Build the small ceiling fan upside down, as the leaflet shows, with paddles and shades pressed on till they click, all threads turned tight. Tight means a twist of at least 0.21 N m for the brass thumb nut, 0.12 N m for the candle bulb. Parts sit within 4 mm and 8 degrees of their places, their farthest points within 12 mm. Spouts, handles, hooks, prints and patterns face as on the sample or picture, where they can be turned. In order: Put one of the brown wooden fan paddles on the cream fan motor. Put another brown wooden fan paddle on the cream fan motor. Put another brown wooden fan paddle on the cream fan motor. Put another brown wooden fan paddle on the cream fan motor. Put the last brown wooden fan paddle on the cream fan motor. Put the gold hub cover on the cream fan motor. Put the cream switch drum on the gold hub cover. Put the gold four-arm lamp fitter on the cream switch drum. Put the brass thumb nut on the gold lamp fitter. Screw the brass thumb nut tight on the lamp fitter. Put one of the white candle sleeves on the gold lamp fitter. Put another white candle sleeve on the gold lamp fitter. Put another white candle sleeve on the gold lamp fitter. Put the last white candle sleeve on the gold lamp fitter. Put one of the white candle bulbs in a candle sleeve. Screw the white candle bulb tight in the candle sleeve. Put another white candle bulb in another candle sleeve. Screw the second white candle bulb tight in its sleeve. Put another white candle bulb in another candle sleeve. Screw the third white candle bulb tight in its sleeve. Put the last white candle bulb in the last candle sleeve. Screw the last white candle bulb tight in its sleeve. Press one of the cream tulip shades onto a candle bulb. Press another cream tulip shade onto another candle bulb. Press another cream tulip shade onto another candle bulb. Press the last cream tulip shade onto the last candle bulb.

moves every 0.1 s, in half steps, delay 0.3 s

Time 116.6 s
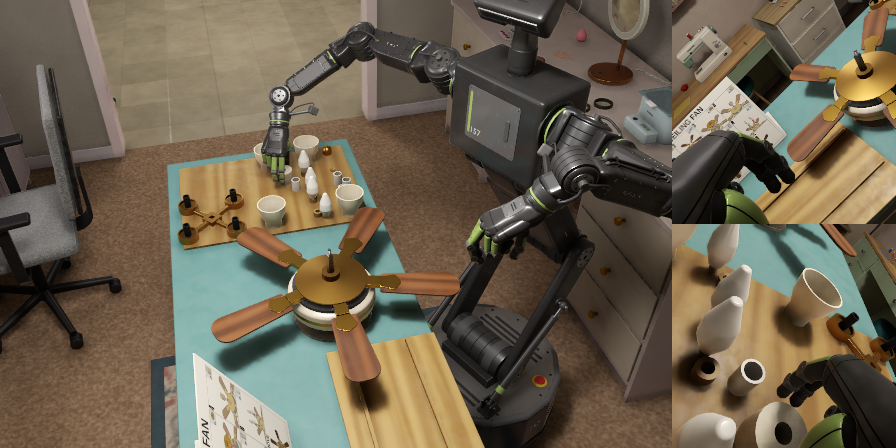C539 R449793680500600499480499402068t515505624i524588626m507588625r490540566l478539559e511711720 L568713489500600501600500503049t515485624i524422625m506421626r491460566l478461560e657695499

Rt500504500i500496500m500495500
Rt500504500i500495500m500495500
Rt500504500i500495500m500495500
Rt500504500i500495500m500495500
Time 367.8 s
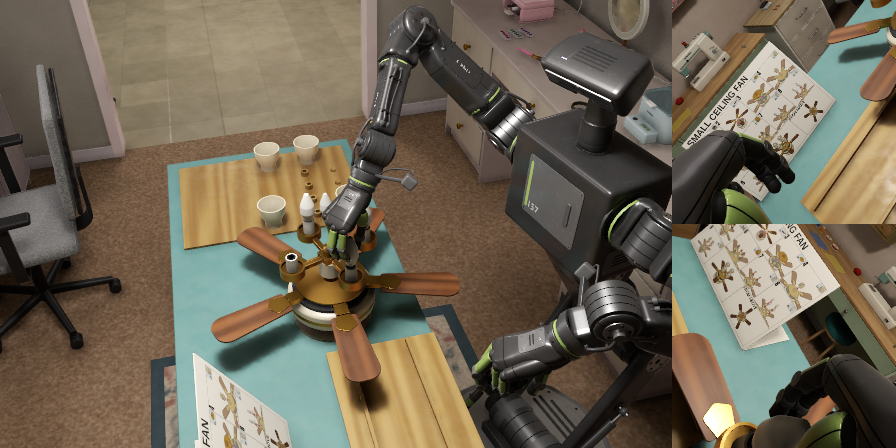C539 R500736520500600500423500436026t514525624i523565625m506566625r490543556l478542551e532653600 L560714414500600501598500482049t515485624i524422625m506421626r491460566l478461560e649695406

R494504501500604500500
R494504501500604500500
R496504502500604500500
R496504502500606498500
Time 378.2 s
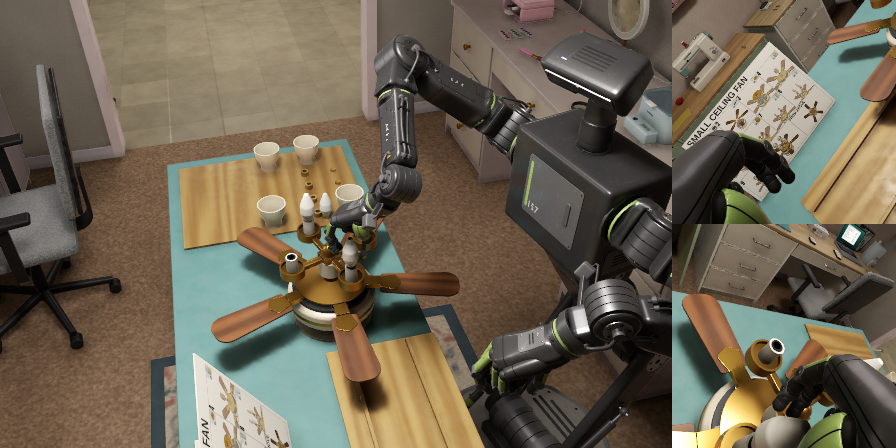C539 R499736521499600500407499536042t515518624i524574625m506575625r490540562l479539556e525660579 L560713414500600501598500482049t515485624i524422625m506421626r491460566l478461560e649695406

R498502500498400500500l500500502
R496502502498406500500r500500501
R496504500500414500500
R496504500500422500500
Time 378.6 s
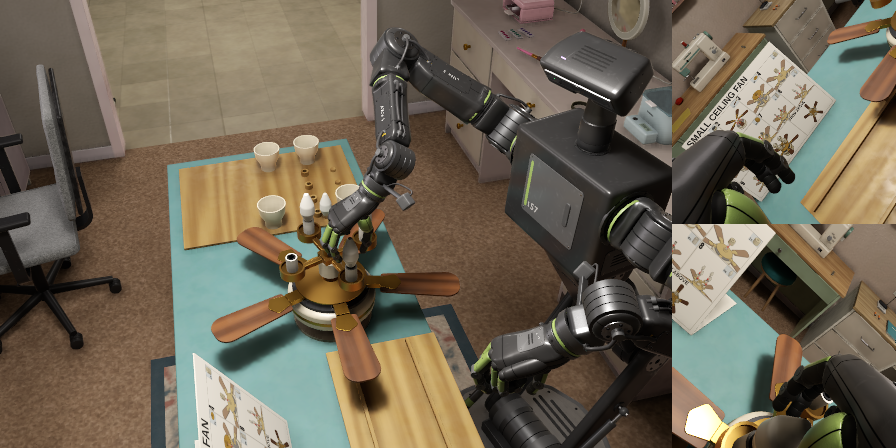C539 R500736520500600500413499451041t515518624i524574625m506575625r490541565l478539559e524668606 L559713414500600501598500482049t515485624i524422625m506421626r491460566l478461560e649695406

R496504500500424500500e494556538
R494504499500422498500e483578526
R494504501500422498500e480582514
R494502501500418500500e478582496
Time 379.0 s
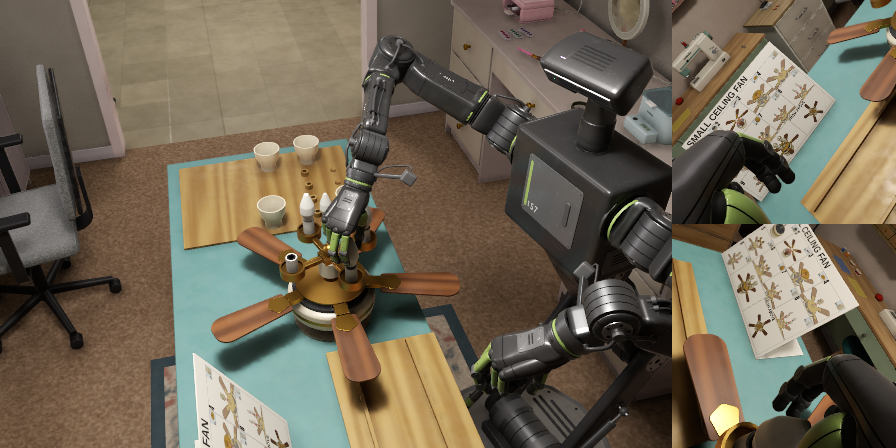C539 R500736520499600499457499410041t515518624i524574625m506575625r490541566l478539559e522679615 L560714414500600501598500482049t515485624i524422625m506421626r491460566l478461560e649695406

R496504504500406500500
R498504502500398500500
R498502500498394500500
R496502500498394500500
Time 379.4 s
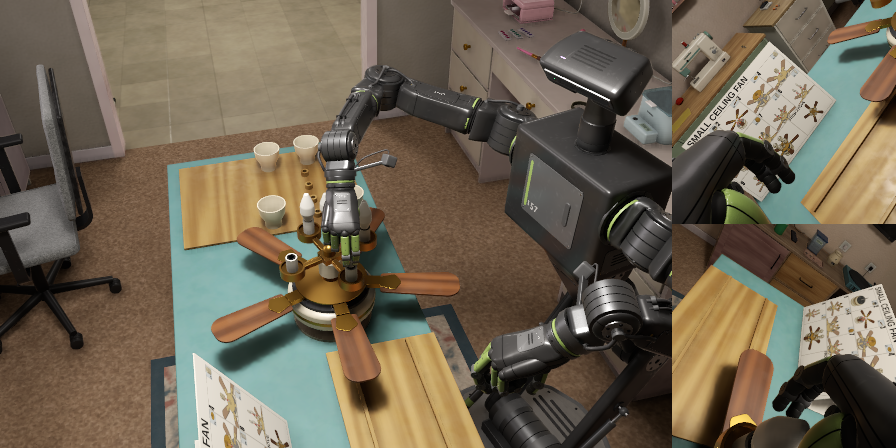C539 R500736520500600500509500400041t515518624i524574625m506575625r490541566l478539559e518693614 L559714414500600501598500482049t515485624i524422625m506421626r491460566l478461560e649695406

R496504502500392500500e485498416
R496504502500394502500
R494502501502394502500e496486409
R494504501502396502500e502472414
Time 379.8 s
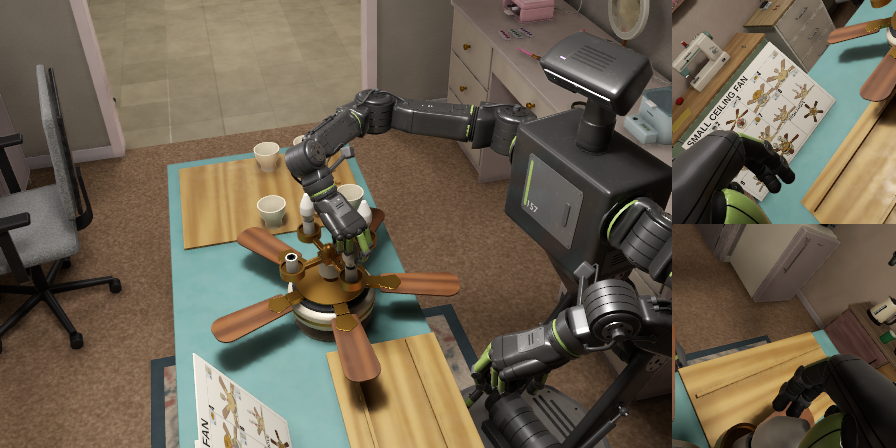C539 R500736521501600499583499445041t515518624i524574625m506575625r490541566l478539559e511700593 L560714414500600501598500482049t515485624i524422625m506421626r491460566l478461560e649695406

R494504499502406502500e511448435
R494504499502418502500e518424446
R492500503502440502500e518430466
R492502503500472500500e509460491
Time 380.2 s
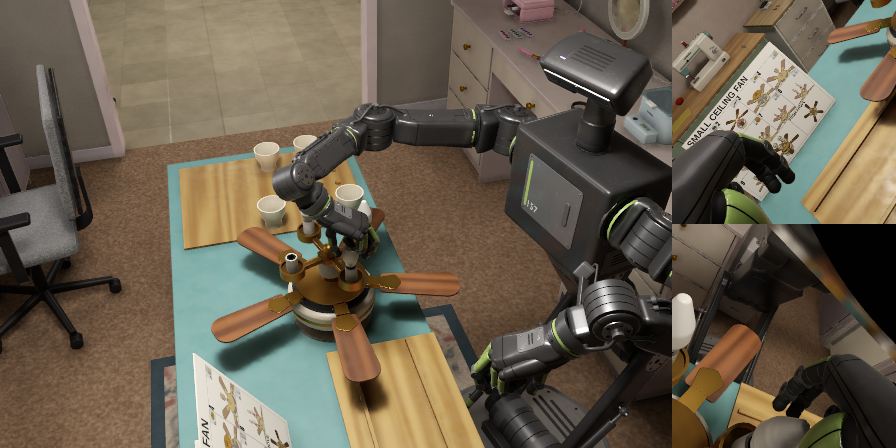C539 R500736520500600499599500516041t515518624i524574625m506575625r490541566l478539560e512695573 L559714414500600501598500482049t515485624i524422625m506421626r491460566l478461560e649695406

R492504501500492500500
R492504501
hold
R494502499500502500500t500505500i500496500m500496500
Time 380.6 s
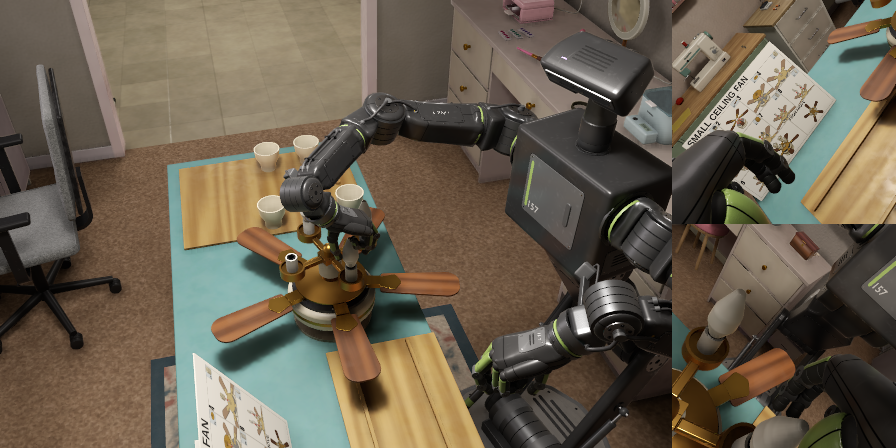C539 R500736521500600500591500542041t515518624i524574625m506575625r490541566l478539560e514687567 L560713414500600501598500482049t515485624i524422625m506421626r491460566l478461560e649695406

R494502497500506500500
R494504499500508500500t500505500m500496500
R494504499t500504500i500496500m500496500
R494504499500502500500t500499500m500496500
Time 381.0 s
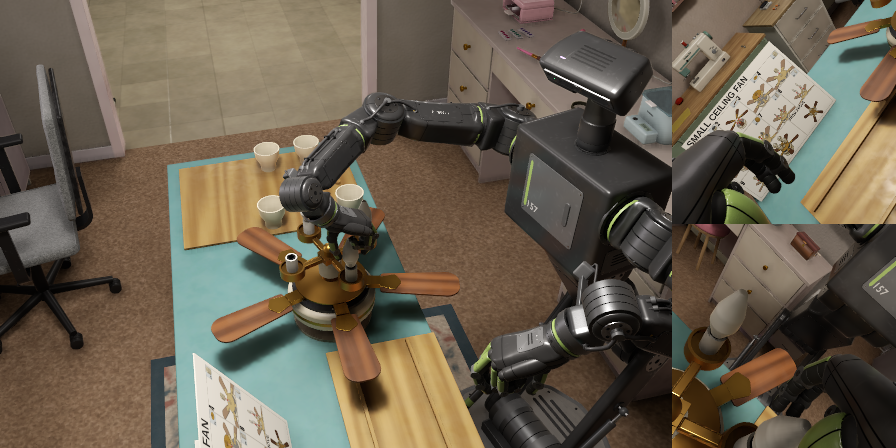C539 R500736521500600500591500542037t515521624i524572625m506573625r490541566l478539560e515687567 L559714414500600501598500482049t515485624i524422625m506421626r491460566l478461560e649695406

R494504499500502500500i500497500m500496500
R496502500500504500500i500497500m500496500
R496502500500504500500i500496500m500501500
R494504499500508500500
